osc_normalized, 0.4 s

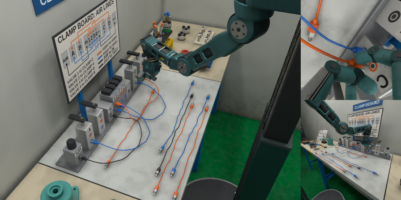R 561 -211 77, 42 -3 -91, 91 7 42, 24, tips 0 29 104, 14 8 136, -14 8 136. Base. Camera 29 923 973, 31 -71 -64, -92 -40 0

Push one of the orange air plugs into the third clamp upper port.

[0.034, -0.003, 0.002, 0.006, 0.040, 0.108, 0.88, 0.000, 0.000, 0.000, 0.000, 0.000, 0.000, 0.000, 0.000, 0.000, 0.000, 0.000, 0.000]
